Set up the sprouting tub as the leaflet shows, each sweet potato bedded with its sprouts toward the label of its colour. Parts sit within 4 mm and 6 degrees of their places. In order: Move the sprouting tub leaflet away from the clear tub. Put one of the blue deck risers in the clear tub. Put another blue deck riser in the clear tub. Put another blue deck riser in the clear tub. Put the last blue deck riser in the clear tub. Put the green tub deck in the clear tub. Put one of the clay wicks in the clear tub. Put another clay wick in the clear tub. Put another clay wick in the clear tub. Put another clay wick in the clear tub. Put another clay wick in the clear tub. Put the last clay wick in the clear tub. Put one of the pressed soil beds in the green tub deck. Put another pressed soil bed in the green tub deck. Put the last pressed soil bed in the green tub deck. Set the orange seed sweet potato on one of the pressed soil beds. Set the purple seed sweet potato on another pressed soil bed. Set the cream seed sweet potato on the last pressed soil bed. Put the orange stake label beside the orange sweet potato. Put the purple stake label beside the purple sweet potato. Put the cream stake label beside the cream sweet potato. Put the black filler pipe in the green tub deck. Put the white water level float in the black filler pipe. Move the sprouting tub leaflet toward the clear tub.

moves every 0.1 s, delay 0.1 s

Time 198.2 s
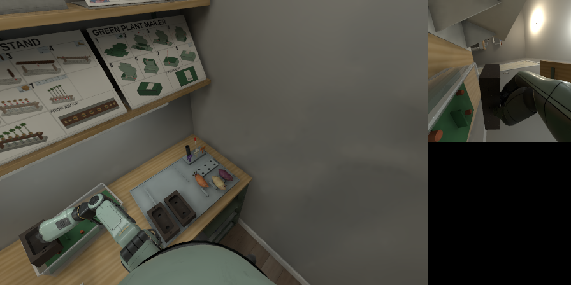C546 R322695305420559512457457421000t521547647i525573651m507552642r486552567e446646278

hold
R501498500t504529488i501470488m500499500
hold
hold
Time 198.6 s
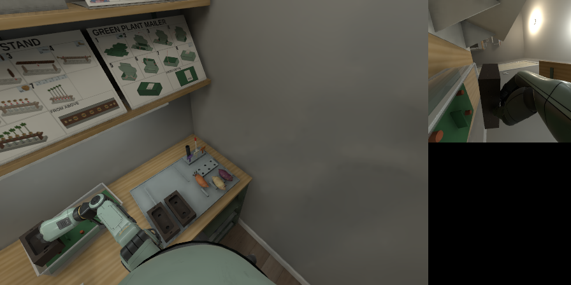C546 R322695305420559511457457421000t521547648i530572651m507552643r486552567e446646278

hold
hold
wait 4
R500498499
R500497499500501501500
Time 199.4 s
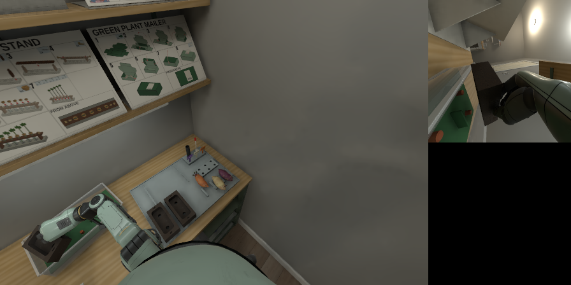C546 R322695305420559511457457421000t520548648i534571651m507553643r486552567e446646278

R500497499500502501500
R501497498500503501500t505528488i491471487
R500496498501504502500
R500498497501505503500
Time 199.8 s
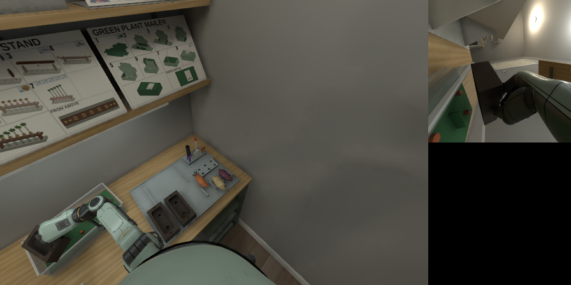C546 R322694304420558515454457422000t520548648i535570651m507553643r486552567e447648276

R500498497501506503500
R500499497501506503500
R499499497502506503500
R499500497502506503500t506528487i491471486
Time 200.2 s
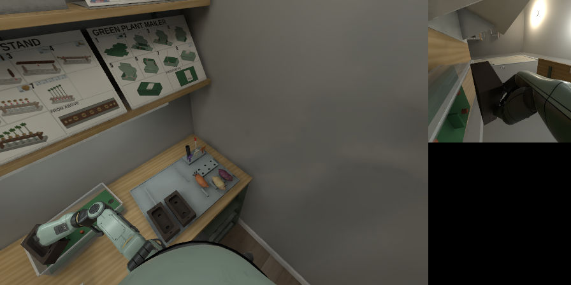C546 R321694304419554523449457425000t520548648i535570651m507553643r486552567e451652272

R500500497501506503500
R500500497501505503500
R500500497501505503500
R500500498501505503500
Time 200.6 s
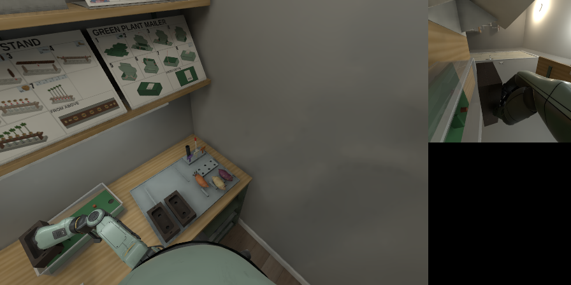C546 R321694303420551531445457429000t520547648i530571651m507552643r486552567e454655267

R500500498501504503500
R501500498501503502500
R501499499501503501500
R500499499500502501500
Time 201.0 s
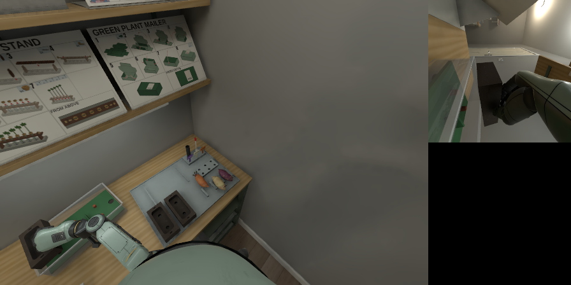C546 R321694302420548537442456431000t520547648i530571651m507552643r486552567e456656265

hold
R501499499500500501500
hold
hold
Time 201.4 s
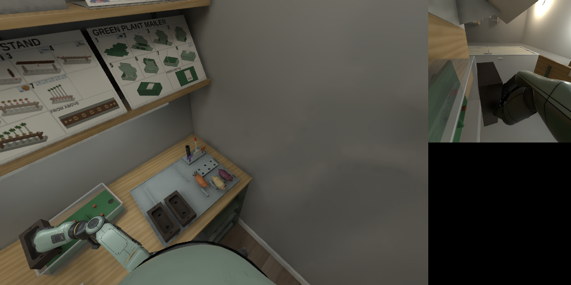C546 R321694302420547538441456432000t520547648i530571651m507552643r486552567e456657264

R500499500
Rt506528488
hold
hold
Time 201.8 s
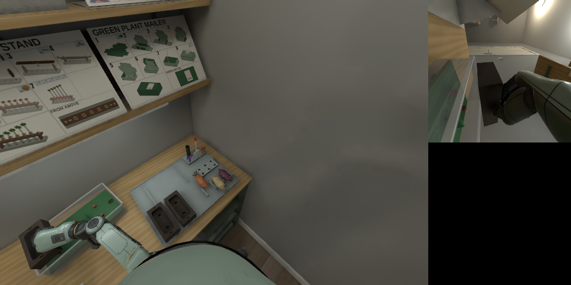C546 R320694302420547538441456432000t520547648i530571651m507552643r486552567e456657264

R501499500
R502500501
R502501501500499501500
R502503501500498501500
R502504502500497501500
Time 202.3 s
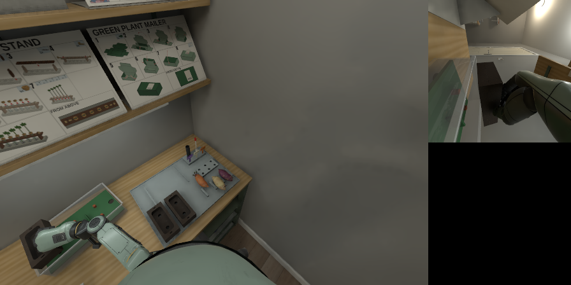C546 R321695303420546538442456431000t520547648i530571651m507552643r486552567e456657264

R502505502
R502507502500498501500
R502508501
R501508501500499500500
